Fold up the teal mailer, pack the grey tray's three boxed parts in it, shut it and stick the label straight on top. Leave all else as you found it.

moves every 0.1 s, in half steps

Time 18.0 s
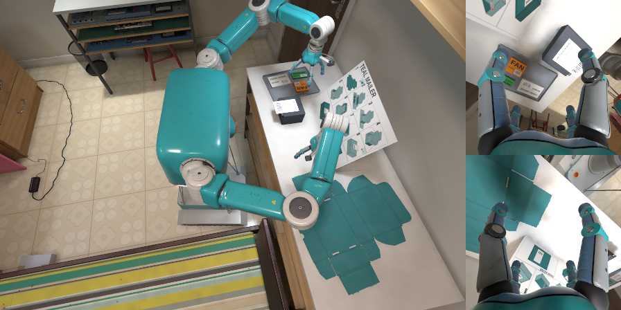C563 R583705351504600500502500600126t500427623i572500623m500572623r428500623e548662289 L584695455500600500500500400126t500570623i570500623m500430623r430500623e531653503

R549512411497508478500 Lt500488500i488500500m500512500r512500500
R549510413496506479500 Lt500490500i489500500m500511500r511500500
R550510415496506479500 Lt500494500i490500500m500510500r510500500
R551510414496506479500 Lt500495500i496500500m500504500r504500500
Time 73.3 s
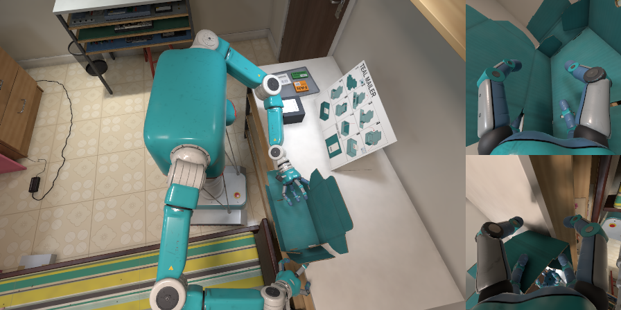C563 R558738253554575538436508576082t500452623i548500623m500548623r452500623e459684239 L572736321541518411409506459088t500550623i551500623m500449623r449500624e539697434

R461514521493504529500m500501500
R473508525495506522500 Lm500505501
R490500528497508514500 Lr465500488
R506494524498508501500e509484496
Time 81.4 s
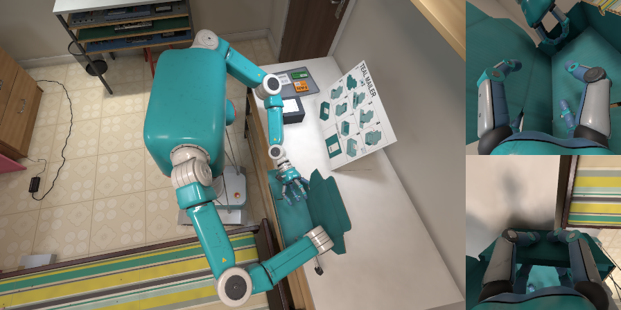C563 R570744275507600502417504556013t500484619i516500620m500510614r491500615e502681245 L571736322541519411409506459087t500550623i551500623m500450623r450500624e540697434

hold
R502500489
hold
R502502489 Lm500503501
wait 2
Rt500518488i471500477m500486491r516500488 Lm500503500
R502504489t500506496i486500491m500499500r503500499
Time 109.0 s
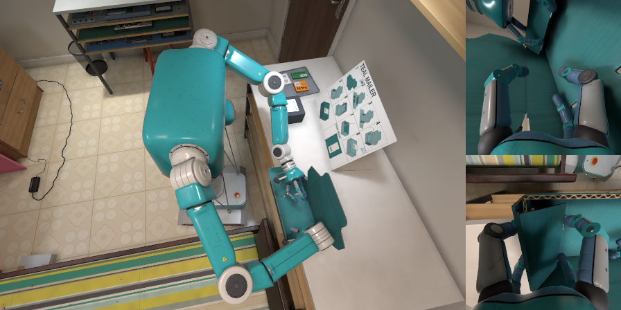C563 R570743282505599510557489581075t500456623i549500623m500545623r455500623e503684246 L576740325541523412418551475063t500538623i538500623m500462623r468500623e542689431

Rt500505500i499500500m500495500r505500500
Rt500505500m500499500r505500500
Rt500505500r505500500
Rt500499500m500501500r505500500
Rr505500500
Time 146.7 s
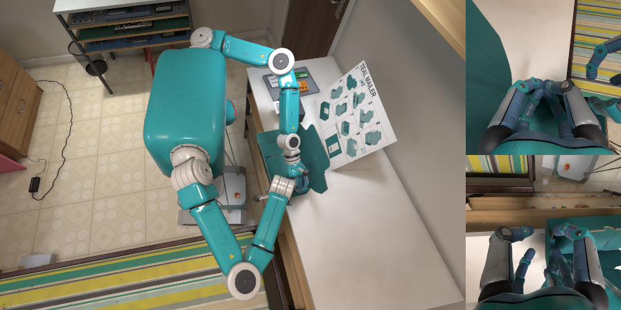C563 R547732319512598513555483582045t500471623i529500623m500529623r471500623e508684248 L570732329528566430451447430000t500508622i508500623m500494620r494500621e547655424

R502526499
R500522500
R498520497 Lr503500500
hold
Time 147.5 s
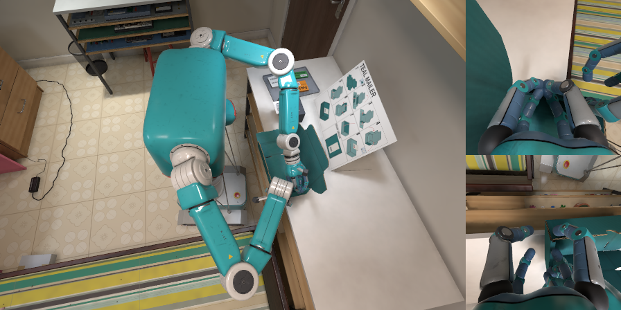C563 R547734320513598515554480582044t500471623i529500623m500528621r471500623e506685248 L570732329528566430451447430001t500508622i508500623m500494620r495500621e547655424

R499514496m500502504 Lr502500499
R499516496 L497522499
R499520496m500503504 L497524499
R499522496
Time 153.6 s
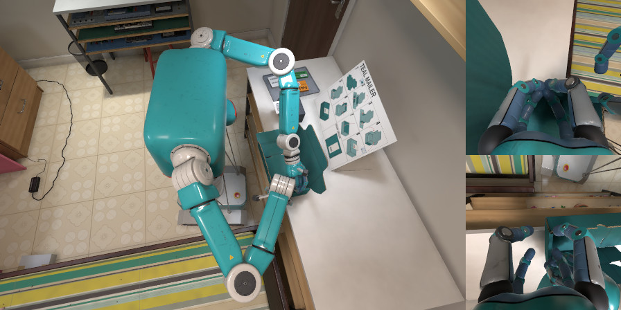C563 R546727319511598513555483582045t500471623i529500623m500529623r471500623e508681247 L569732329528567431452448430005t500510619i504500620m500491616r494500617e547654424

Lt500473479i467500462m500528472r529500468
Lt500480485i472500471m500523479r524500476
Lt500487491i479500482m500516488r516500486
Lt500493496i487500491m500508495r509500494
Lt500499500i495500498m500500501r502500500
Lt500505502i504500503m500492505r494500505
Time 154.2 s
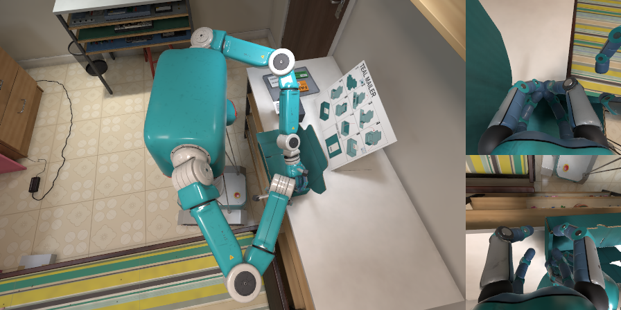C563 R546727319511598513555483582045t500471623i529500623m500529623r471500623e508681247 L569733329527567431452448430004t500509619i504500620m500491616r494500617e546655424

Lr494500504
Li502500501
Lt500494497i490500494m500502499r504500497
Lt500482489i474500479m500517487r518500484
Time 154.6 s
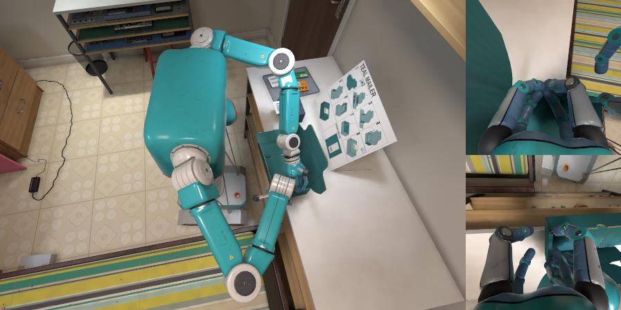C563 R546727319511598513555483582045t500471623i529500623m500529623r471500623e508681247 L570732329528567431452448430005t500509619i504500620m500490616r494500617e547654424

Lt500474479i466500462m500528472r529500468
Lt500482486i473500474m500521482r522500479
Lt500489492i480500484m500513490r514500489
Lt500495497i488500493m500506497r507500496
Lt500502500i497500499m500497502r499500501
Lt500505502i503500503m500492505r494500505
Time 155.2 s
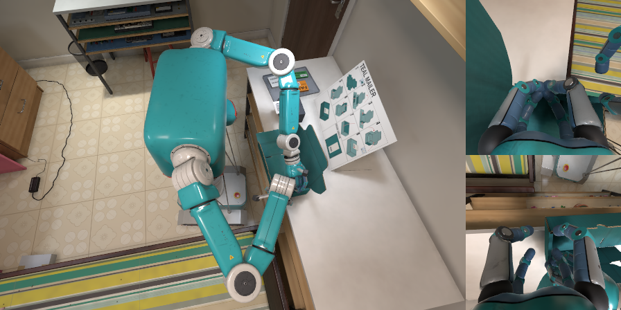C563 R546727319511598513555483582045t500471623i529500623m500529623r471500623e508681247 L569733329527567431452448430006t500510619i504500620m500491616r494500616e546655424

Lr494500504
hold
Lt500488493i482500486m500510493r512500491
Lt500477484i469500469m500525480r526500477
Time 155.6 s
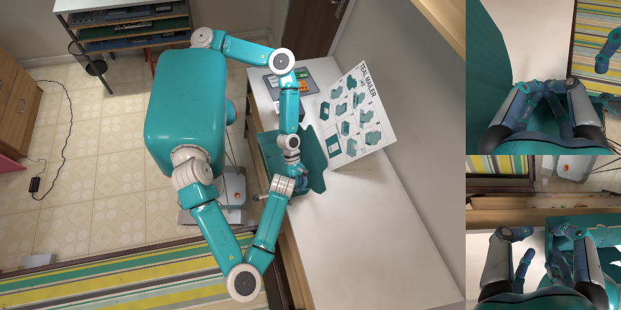C563 R546727319511598513555483582045t500471623i529500623m500529623r471500623e508681247 L569733329527567431452448430004t500508618i503500620m500491616r495500616e547654424

Lt500475480i467500462m500529472r530500469
Lt500483487i473500474m500522482r523500480
Lt500489492i480500483m500515490r516500488
Lt500495496i488500491m500507496r508500495
Lt500502501i497500499m500499502r499500501
Lt500506502i503500502m500493504r494500504
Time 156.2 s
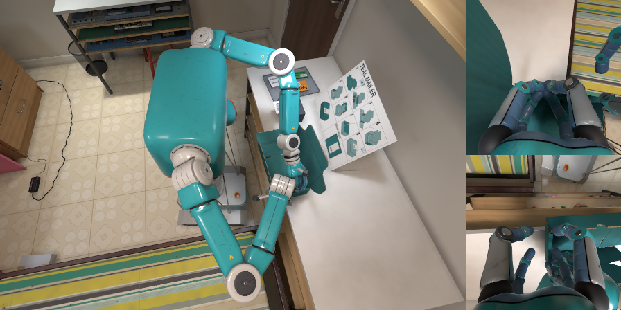C563 R546727319511598513555483582045t500471623i529500623m500529623r471500623e508681247 L569733329527567431452448430005t500510619i504500621m500491617r494500617e546655424

Lm500493504r494500504
hold
Lt500488493i483500487m500511493r512500491
Lt500476484i470500470m500524479r524500476
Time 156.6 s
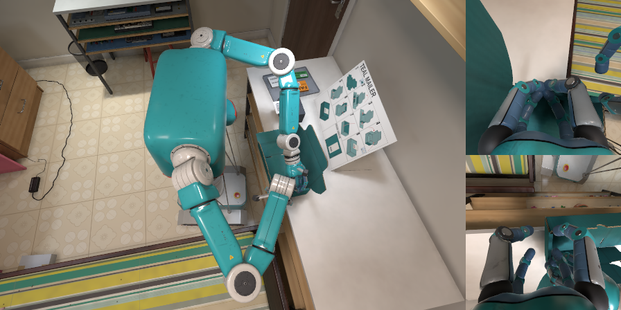C563 R546727319511598513555483582045t500471623i529500623m500529623r471500623e508681247 L570733329528567431452448430004t500509618i503500620m500491616r495500616e547654424

Lt500475481i468500463m500528472r528500469
Lt500483488i474500475m500521482r521500480
Lt500490493i481500485m500514490r515500489
Lt500496497i489500493m500507496r507500496
Lt500502500i497500499m500498501r499500501
Lt500506502i503500503m500492504r494500504
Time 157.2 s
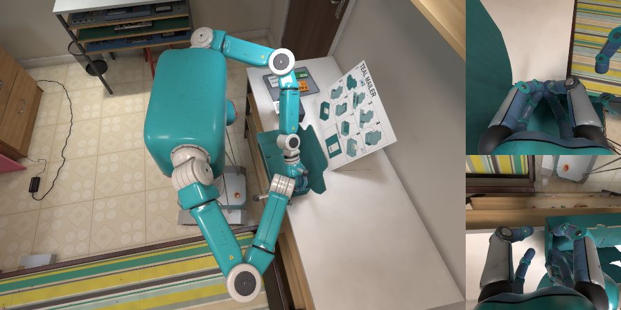C563 R546727319511598513555483582045t500471623i529500623m500529623r471500623e508681247 L569733329528567431452448430006t500510618i504500620m500491616r494500616e546655424

hold
Lt500501501i499500500m500495503r497500503
Lt500487493i481500485m500514492r515500490
Lt500476483i468500467m500527478r528500475
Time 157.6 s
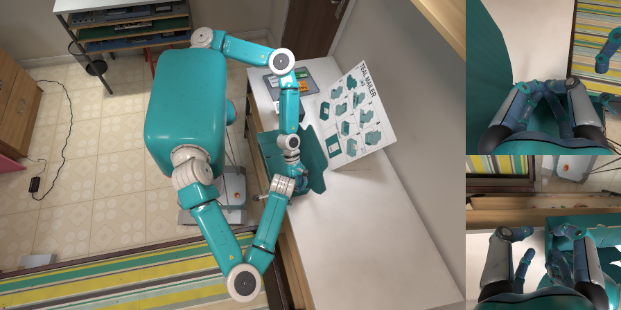C563 R546727319511598513555483582045t500471623i529500623m500529623r471500623e508681247 L569733329527567431452448430003t500508618i503500620m500492616r495500616e547655424

L499500498t500476480i467500462m500530472r530500469
Lt500482486i472500471m500525479r525500477
Lt500488491i478500480m500518487r518500485
Lt500494496i485500489m500511494r511500493
Lt500500499i494500497m500502500r502500499
Lt500506503i503500502m500494504r494500504
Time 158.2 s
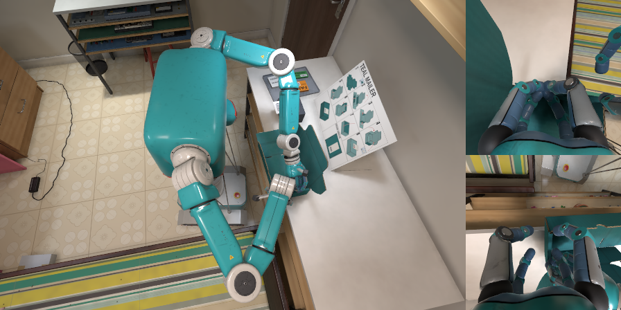C563 R546727319511598513555483582045t500471623i529500623m500529623r471500623e508681247 L569733329527567431452448430004t500509618i504500621m500492617r494500617e546655424

Li503500502m500494504r494500503
hold
Lt500492496i488500491m500507496r507500495
Lt500479486i474500475m500521483r521500481
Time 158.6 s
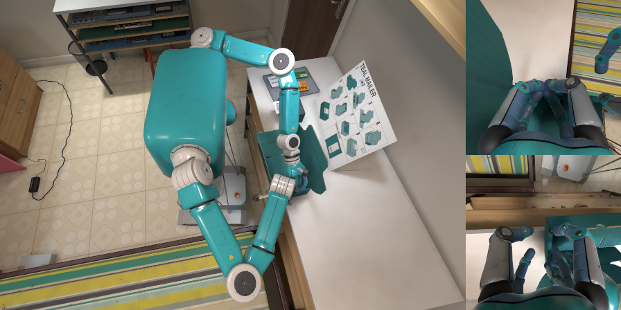C563 R546727319511598513555483582045t500471623i529500623m500529623r471500623e508681247 L570733329528567431452448430004t500509619i504500620m500492617r494500617e546654424

Lt500474479i468500462m500529471r529500468
Lt500481485i473500472m500524478r523500477
Lt500488491i480500482m500517486r517500486
Lt500494496i487500491m500510494r510500494
Lt500500499i495500498m500501500r502500500
Lt500506502i504500503m500492504r493500504
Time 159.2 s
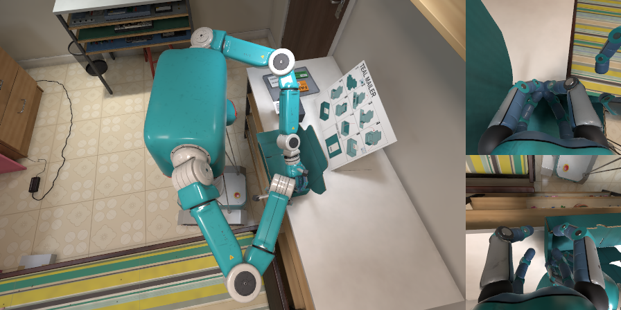C563 R546727319511598513555483582045t500471623i529500623m500529623r471500623e508681247 L569733329527567431452448430004t500509618i504500620m500491617r494500616e546655424

Lt500505502r494500504
hold
Lt500492496i488500492m500506496r508500495
Lt500479487i473500475m500522483r523500481
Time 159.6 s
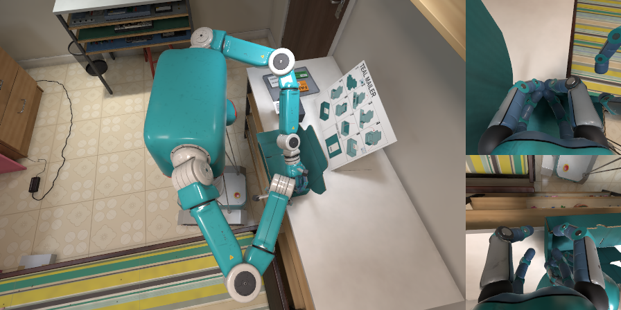C563 R546727319511598513555483582045t500471623i529500623m500529623r471500623e508681247 L569733329528567431452448430005t500509618i503500620m500491616r494500616e546655424

Lt500474480i467500463m500530472r531500469
Lt500481486i472500472m500524479r525500477
Lt500488491i479500482m500518487r518500486
Lt500494496i486500491m500510494r510500493
Lt500500499i495500497m500502499r502500499
Lt500506502i503500503m500493504r493500504
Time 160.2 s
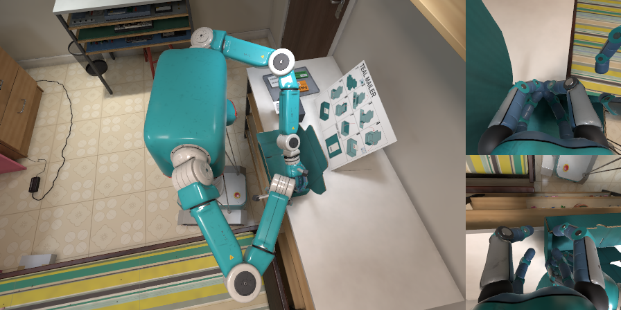C563 R546727319511598513555483582045t500471623i529500623m500529623r471500623e508681247 L569733329527567431452448430004t500509618i504500620m500491617r494500617e546655424

Lt500505502
hold
Lt500488494i483500488m500511493r512500492
Lt500477484i469500470m500525479r526500477
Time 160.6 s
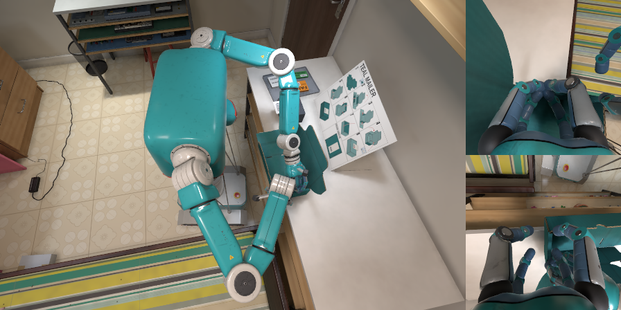C563 R546727319511598513555483582045t500471623i529500623m500529623r471500623e508681247 L570733329528567431452448430003t500508618i503500620m500492616r494500616e546655424

Lt500475480i468500462m500530471r530500469
Lt500482486i473500472m500524480r524500478
Lt500489491i480500482m500517487r517500486
Lt500495496i487500490m500509494r510500493
Lt500501500i495500498m500501500r501500500
Lt500506503i503500503m500493504r494500504
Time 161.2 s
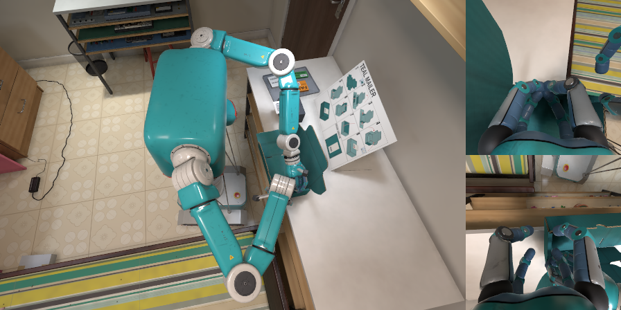C563 R546727319511598513555483582045t500471623i529500623m500529623r471500623e508681247 L569733329527567431452448430005t500509618i504500620m500491617r494500617e546655424

Lr494500504
Lt500502501i499500500m500496503r497500502
Lt500487492i482500485m500513491r513500489
Lt500476483i470500468m500525477r526500475
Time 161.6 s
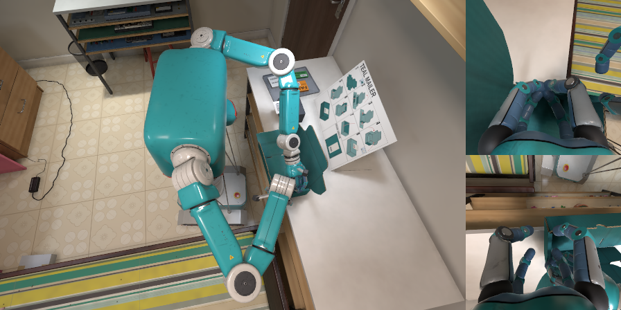C563 R546727319511598513555483582045t500471623i529500623m500529623r471500623e508681247 L570733329528567431452448430003t500508618i503500620m500492616r494500616e546655424

Lt500476480i469500463m500528471r528500469
Lt500482486i474500472m500523479r523500478
Lt500489492i480500483m500517487r517500487
Lt500495496i487500491m500509494r510500494
Lt500501500i495500498m500501500r502500500
Lt500506502i504500503m500492504r494500504
Lt500505503r494500504
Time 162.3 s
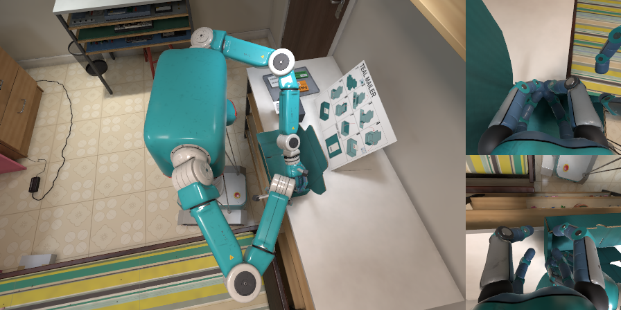C563 R546727319511598513555483582045t500471623i529500623m500529623r471500623e508681247 L569733329527567431452448430005t500510618i504500620m500491616r494500616e546655424

Lt500503502
Lt500491495i486500490m500509495r511500494
Lt500478486i471500474m500524482r526500480
Lt500474480i467500463m500531472r532500469
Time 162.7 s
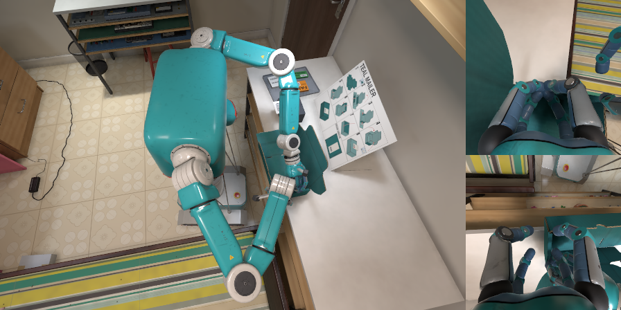C563 R546727319511598513555483582045t500471623i529500623m500529623r471500623e508681247 L570733329528567431452448430003t500508617i503500620m500492616r495500616e546655424

Lt500481485i471500470m500526478r526500475
Lt500488491i477500480m500519486r519500484
Lt500494495i484500489m500512493r512500492
Lt500500499i493500496m500503499r503500498
Lt500506502i502500502m500494503r495500503
Lt500505502i503500502m500494503r494500503
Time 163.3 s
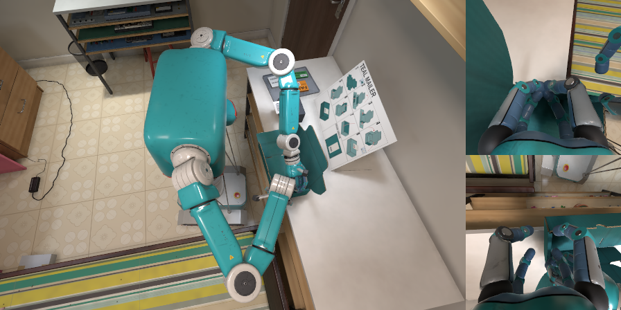C563 R546727319511598513555483582045t500471623i529500623m500529623r471500623e508681247 L569733329527567431452448430004t500509618i504500620m500492617r494500617e546655424

hold
Lt500493497i490500493m500506497r506500496
Lt500480488i475500477m500520484r521500482
Lt500473480i468500462m500530471r530500468
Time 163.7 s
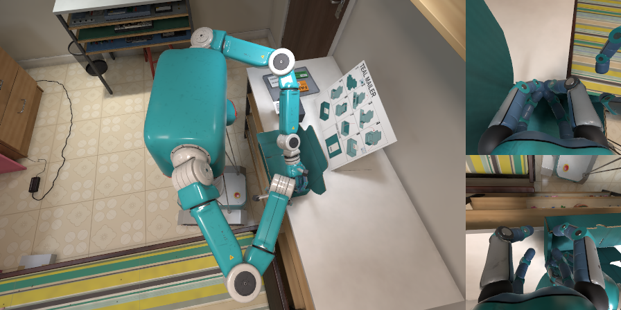C563 R546727319511598513555483582045t500471623i529500623m500529623r471500623e508681247 L570733329528567431452448430003t500508618i503500620m500492617r495500616e546655424

Lt500480485i473500470m500525477r525500475
Lt500487491i479500481m500518486r517500485
Lt500493495i486500490m500511493r510500492
Lt500499499i494500497m500502499r503500499
Lt500505502i503500503m500493504r494500504
Lt500505502i503500503m500493504r494500504
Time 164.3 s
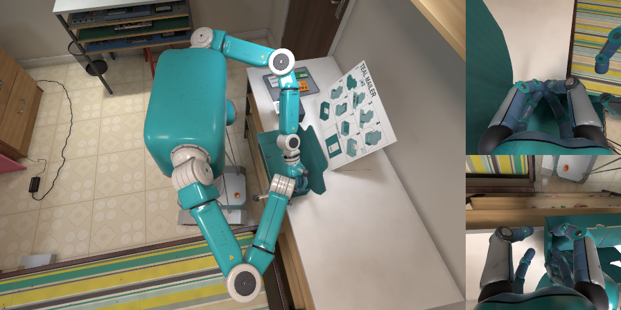C563 R546727319511598513555483582045t500471623i529500623m500529623r471500623e508681247 L569733329528567431452448430007t500511619i505500621m500490617r493500617e546655424

hold
Lt500493497i490500493m500505497r506500496
Lt500481488i474500477m500521485r522500483
Lt500474480i467500462m500530471r531500468
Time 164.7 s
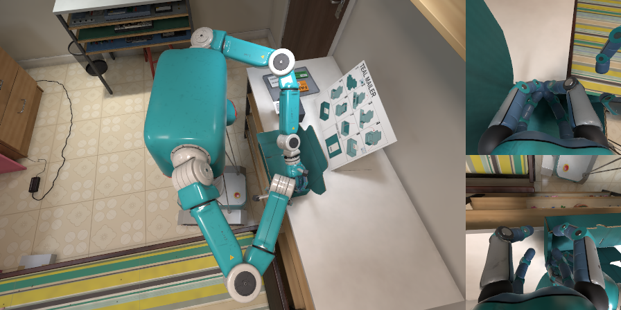C563 R546727319511598513555483582045t500471623i529500623m500529623r471500623e508681247 L570733329528567431452448430002t500507618i503500619m500492616r495500616e546655424

Lt500481485i472500471m500525478r526500476
Lt500487491i478500481m500518486r519500485
Lt500493495i486500489m500511493r511500492
Lt500499499i494500497m500503499r503500499
Lt500506502i503500503m500494504r494500504
Lm500493504r494500504
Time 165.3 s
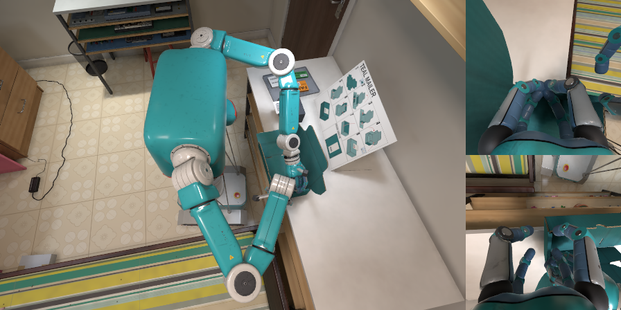C563 R546727319511598513555483582045t500471623i529500623m500529623r471500623e508681247 L569733329527567431452448430005t500510619i504500621m500491617r494500617e546655424

hold
Lt500493497i490500493m500505497r506500496
Lt500480488i474500476m500520484r521500482
Lt500473479i467500461m500529470r530500467
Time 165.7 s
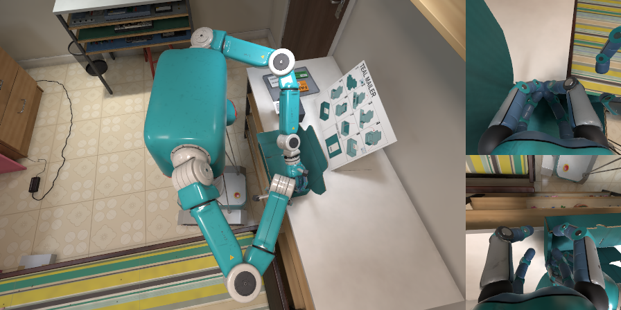C563 R546727319511598513555483582045t500471623i529500623m500529623r471500623e508681247 L570733329528567431452448430002t500507618i503500619m500492616r495500616e546655424

Lt500480485i472500470m500524477r524500475
Lt500487490i478500481m500518486r518500485
Lt500493495i486500490m500510493r511500493
Lt500499499i494500497m500502499r503500499
Lt500505502i503500503m500493504r494500504
Lt500505502m500493504
hold
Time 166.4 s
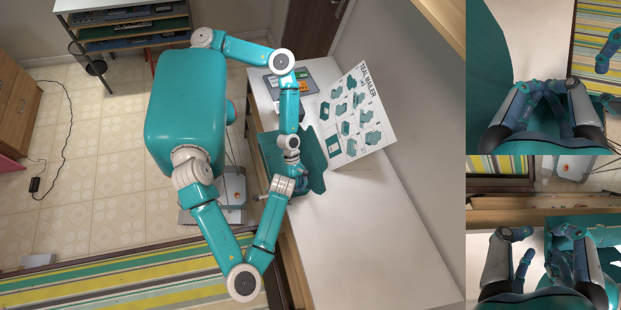C563 R546727319511598513555483582045t500471623i529500623m500529623r471500623e508681247 L570732329528567431452448430008t500512620i505500622m500490617r493500618e546655424

Lt500493497i490500493m500505497r508500496
Lt500481488i474500477m500521485r523500483
Lt500474479i467500461m500530471r532500468
Lt500482486i473500472m500524480r525500477
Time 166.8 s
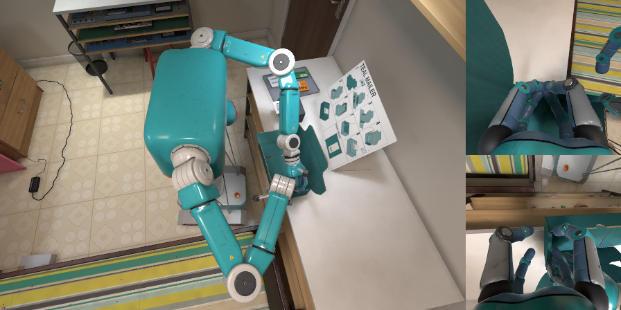C563 R546727319511598513555483582045t500471623i529500623m500529623r471500623e508681247 L570733329528567431452448430001t500507618i503500619m500492616r496500616e546655424

Lt500488492i480500483m500517488r518500487
Lt500495496i488500491m500509495r510500494
Lt500501500i496500498m500501500r501500500
Lt500505502i503500502m500493504r494500503
Li503500502
hold
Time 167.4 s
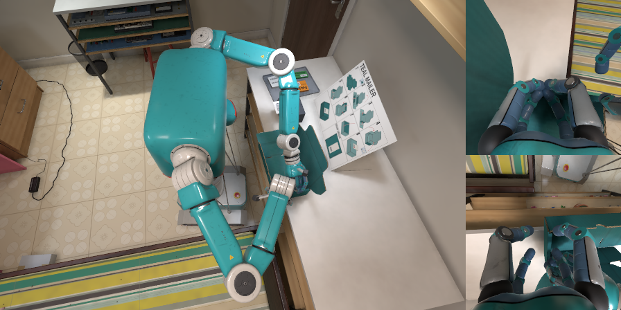C563 R546727319511598513555483582045t500471623i529500623m500529623r471500623e508681247 L570732329528567431452448430009t500512620i506500622m500490618r493500618e546655424

Lt500492496i488500492m500507496r508500495
Lt500480487i473500475m500521483r522500480
Lt500474480i467500462m500530471r530500468
Lt500481485i472500471m500525478r525500476
Lt500487490i478500481m500518486r518500485
Lt500493495i486500490m500510493r510500493
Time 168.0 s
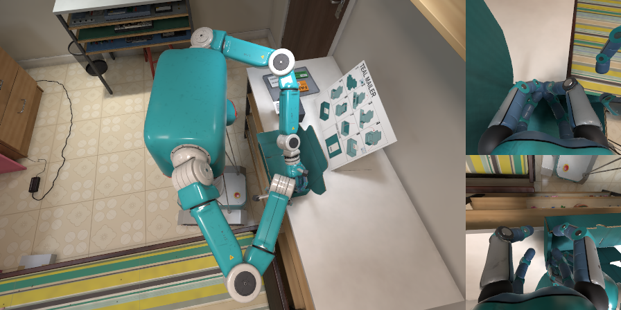C563 R546727319511598513555483582045t500471623i529500623m500529623r471500623e508681247 L570733329527567431452448430002t500507618i503500619m500492616r495500616e546655424

Lt500499499i494500497m500502499r503500499
Lt500505502i503500503m500493504r494500504
Lt500505502r494500504
hold
Lt500492496i488500492m500507496r508500495
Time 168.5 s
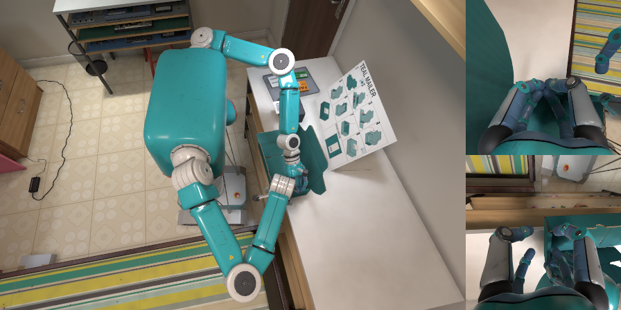C563 R546727319511598513555483582045t500471623i529500623m500529623r471500623e508681247 L570732329528567431452448430009t500512620i506500622m500490618r493500618e546655424

Lt500480487i473500475m500522483r523500481
Lt500474480i467500462m500530471r531500468
Lt500482486i473500472m500524479r525500477
Lt500488491i480500482m500517487r517500486
Lt500494496i487500491m500510494r510500493
Lt500501500i495500498m500501500r501500500
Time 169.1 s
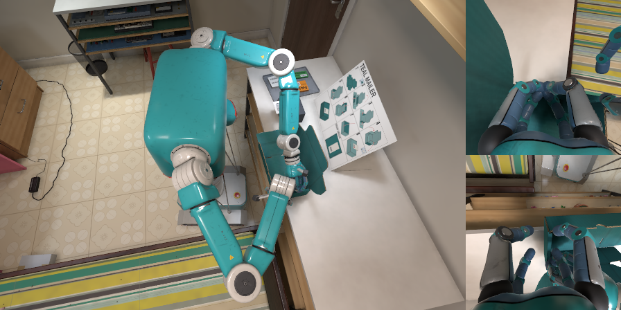C563 R546727319511598513555483582045t500471623i529500623m500529623r471500623e508681247 L570733329527567431452448430002t500508618i503500619m500492616r495500616e546655424

Lt500506502i503500503m500493504r494500504
Li503500502
hold
Lt500489495i485500489m500510494r511500492
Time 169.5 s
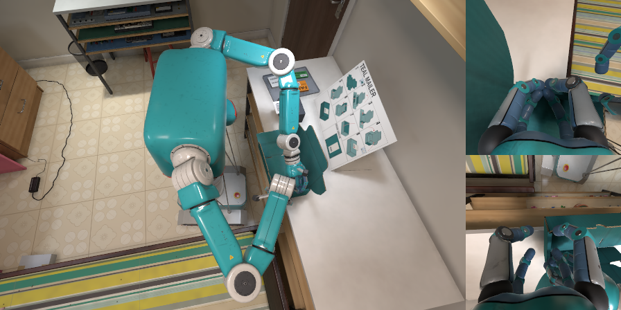C563 R546727319511598513555483582045t500471623i529500623m500529623r471500623e508681247 L570732329528567431452448430010t500513620i506500622m500490618r493500618e546655424

Lt500477485i470500471m500524480r524500477
Lt500475480i467500462m500529471r529500468
Lt500481484i471500469m500525476r524500475
Lt500487490i478500480m500518485r518500484
Lt500493495i485500489m500511492r511500492
Lt500499499i493500496m500503498r504500498
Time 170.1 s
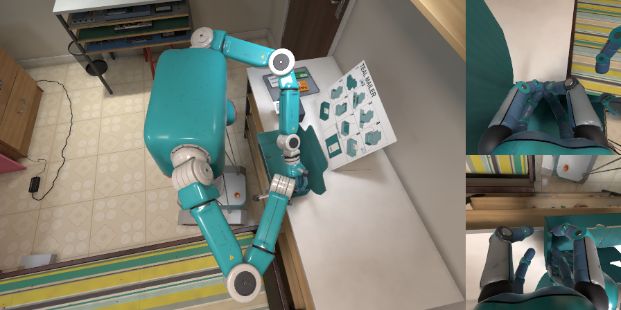C563 R546727319511598513555483582045t500471623i529500623m500529623r471500623e508681247 L570733329527567431452448430002t500508618i503500619m500492616r495500616e546655424

Lt500505502i502500502m500494503r495500503
Lt500506502i503500503m500493504r494500504
hold
Lt500495498i492500495m500503499r506500498
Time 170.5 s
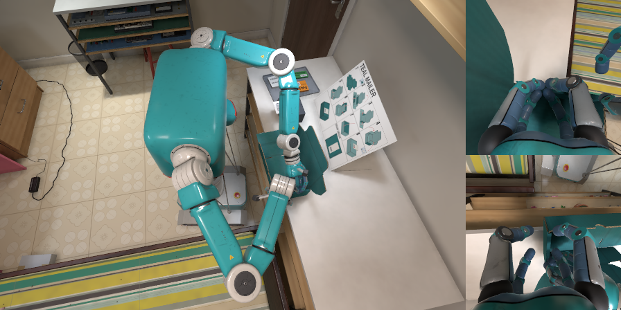C563 R546727319511598513555483582045t500471623i529500623m500529623r471500623e508681247 L570733329528567431452448430013t500513620i506500622m500487619r492500618e546655424

Lt500481489i475500478m500523484r523500484
Lt500473480i466500461m500534468r534500468
Lt500479485i471500469m500527476r528500474
R498492501 L498492501t500486490i477500479m500520484r521500483
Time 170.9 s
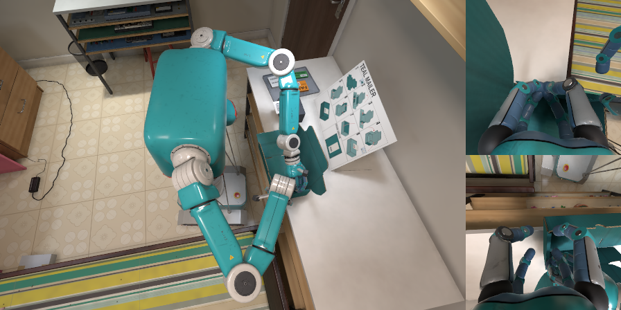C563 R546727319511598513555483582045t500471623i529500623m500529623r471500623e508681247 L570733329527567431452448430001t500507618i503500620m500492617r496500617e546655424

R498478501e501480502 L498478501t500492494i484500487m500513491r514500490e498484501
R500462500499500498500e500460500 L500460500t500498498i492500495m500505497r505500497e498466501
R499450498e500450500 L499446498t500505502i502500502m500496503r496500503e496452498
R497450499e500454500 L497450499t500505502i503500502m500494503r495500503e496452498
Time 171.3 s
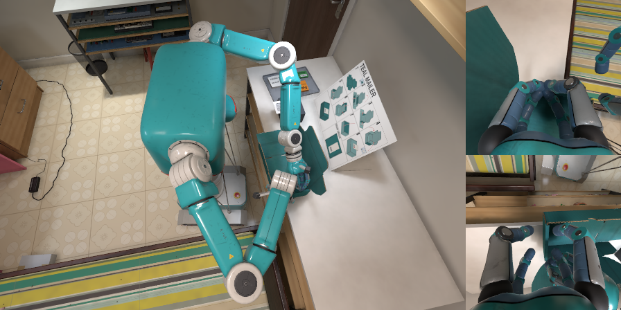C563 R546719319512598513555483582045t500471623i529500623m500529623r471500623e508674247 L570724329528567431452448430008t500511619i505500621m500489619r493500618e546648424

R498452501e500456500 L498452501e497454499
R498456501e500458500 L498458501t500493497i489500493m500509495r509500495e497460499
R498460501e500462500 L498462501t500481488i474500477m500526481r526500480e497464499
R497470499e498468501 L499470498t500474479i467500462m500534468r534500465e499472498
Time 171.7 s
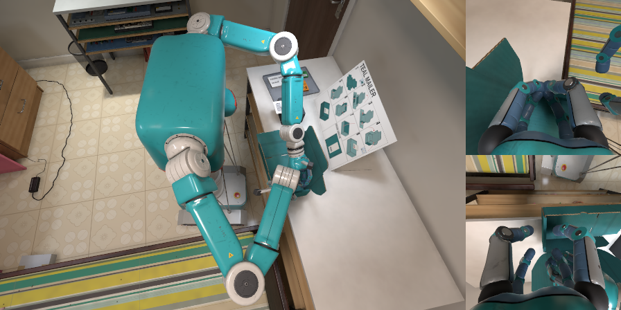C563 R546710319512598513555483582045t500471623i529500623m500529623r471500623e508664247 L570716329528567431452448430002t500507618i503500620m500492617r495500618e545639424

R498484501e497478502 L499482498t500481486i472500472m500526478r527500475e499486498
Lt500488491i479500481m500519486r520500484
Lt500494496i486500490m500511493r512500492
R499498498 Lt500500499i495500497m500502499r503500498
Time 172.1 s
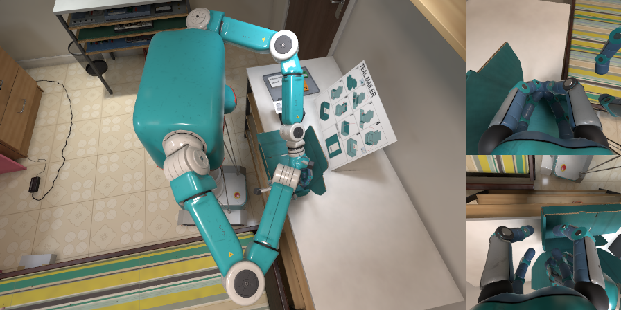C563 R546710319512598513555483582045t500471623i529500623m500529623r471500623e507662248 L569715329527567431452448430002t500508618i503500620m500492618r495500618e545637424

Lt500506502i504500502m500494503r495500503
hold
hold
Lt500489494i484500489m500515491r515500490
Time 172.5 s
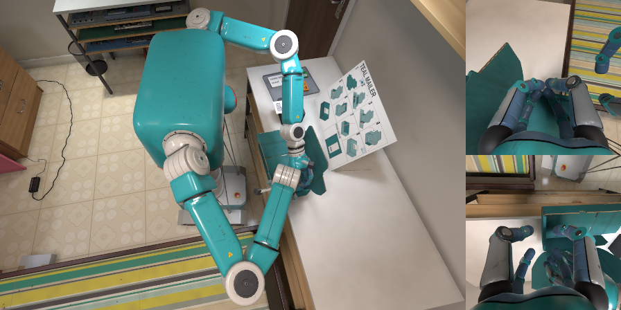C563 R546709319512598513555483582045t500471623i529500623m500529623r471500623e507662248 L570715329527567431452448430012t500513620i506500621m500487620r491500620e545637424

Lt500477485i470500472m500530476r530500474
Lt500475480i467500463m500533468r533500465
Lt500482486i472500471m500526477r527500474e504512509
Lt500488491i478500481m500519485r520500483e508526519
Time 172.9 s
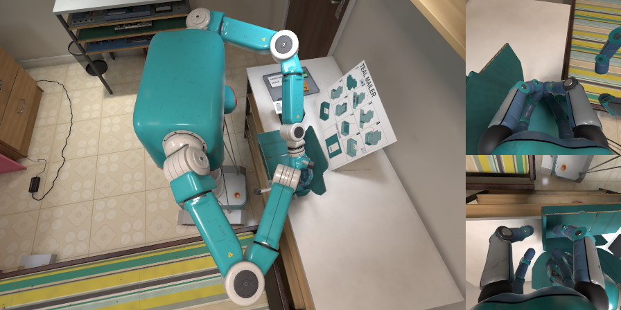C563 R546709319512598513555483582045t500471623i529500623m500529623r471500623e507662248 L570715329528567431452448430001t500507617i503500619m500493617r496500617e546638424

Lt500494496i486500490m500511493r512500491e508530519
L498498501t500500499i494500496m500503498r504500497e505526516
Lt500506502i503500502m500494503r495500502e503518512
Lt500505502i503500502r495500502
